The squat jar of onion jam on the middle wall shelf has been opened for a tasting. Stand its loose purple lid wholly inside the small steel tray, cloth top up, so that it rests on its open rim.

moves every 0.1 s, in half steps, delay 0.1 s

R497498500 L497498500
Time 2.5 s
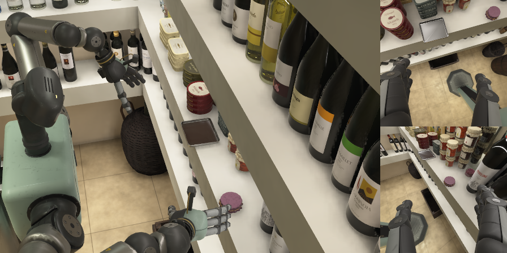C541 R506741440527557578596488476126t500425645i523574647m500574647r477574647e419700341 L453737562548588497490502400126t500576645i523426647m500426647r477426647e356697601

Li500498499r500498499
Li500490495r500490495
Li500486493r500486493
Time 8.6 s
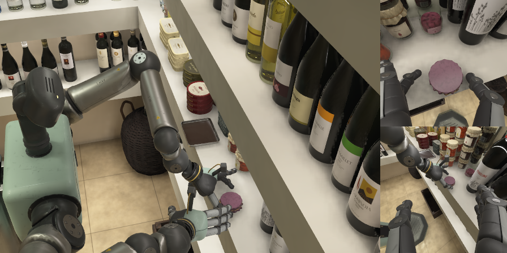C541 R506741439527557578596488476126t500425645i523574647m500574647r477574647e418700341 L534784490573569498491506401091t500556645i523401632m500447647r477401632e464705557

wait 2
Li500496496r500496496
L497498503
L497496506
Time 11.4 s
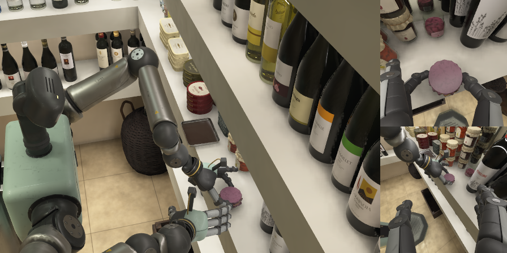C541 R507741439527557578596488476126t500425645i523574647m500574647r477574647e418700341 L533780493573569497491506401061t500544645i523411640m500465646r477411640e462703559

L471468587500492500500t500486499i500501501r500501501
L469478594500486500500
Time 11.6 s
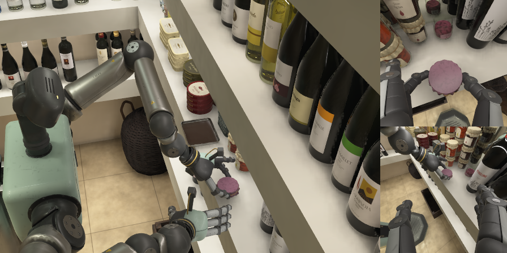C541 R507741439527557578596488476126t500425645i523574647m500574647r477574647e418700341 L531776501573569498492506400061t500544645i523411640m500465646r477411640e458701566

L469486594500480500500e461486547
L469490594500476500500e462482538
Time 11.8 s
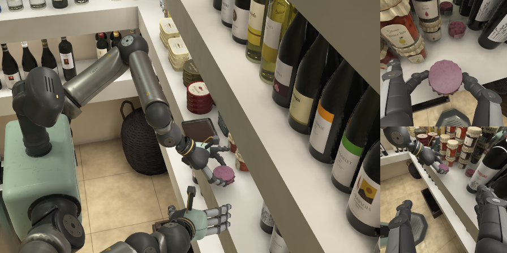C541 R506741440527557578596488476126t500425645i523574647m500574647r477574647e418700341 L527774512573569503498506400061t500544645i523412641m500465646r477412641e453700573

L469492594501474501500e458470528
L468496595501474501500e458472525
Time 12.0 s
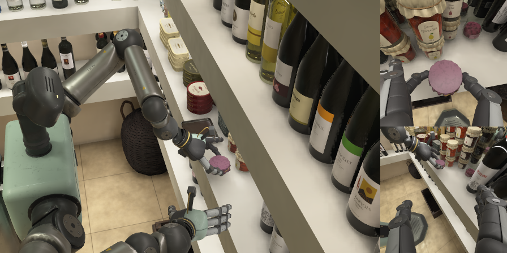C541 R507741439527557578596488476126t500425645i523574647m500574647r477574647e418700341 L524773522572569509508506400061t500544645i523413641m500465646r477413641e449698578

L467496594500474500500e458476525
L468498595500474500500e457474521
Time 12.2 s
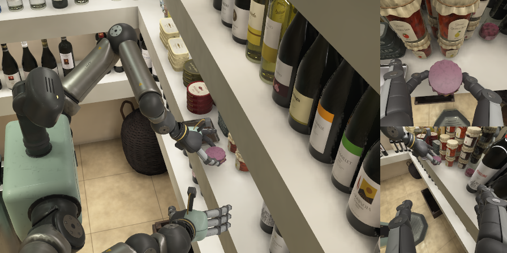C541 R507741439527557578596488476126t500425645i523574647m500574647r477574647e418700341 L521773532571569516517506402061t500544645i523413641m500465646r477413641e444695581

L468500598500474500500e458484525
L469502596500474500500
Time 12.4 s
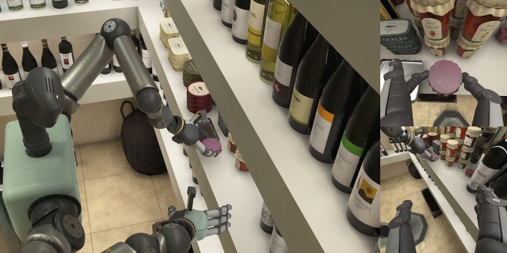C541 R507741439527557578596488476126t500425645i523574647m500574647r477574647e418700341 L518773543569569523527505404061t500544645i523413641m500465646r477413641e439692584

L471504595503474500500
L470508591503476500500e465492521
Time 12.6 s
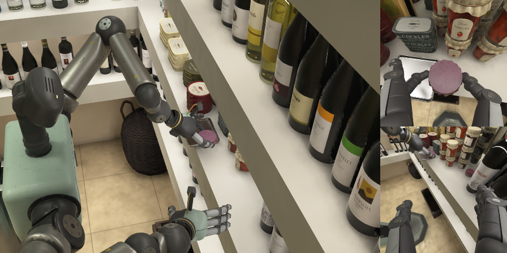C541 R506741439527557578596488476126t500425645i523574647m500574647r477574647e418700341 L515773554566569530536505407061t500544645i523413641m500465646r477413641e434692588

L471508587500480500500e460490521
L475508573500486500500
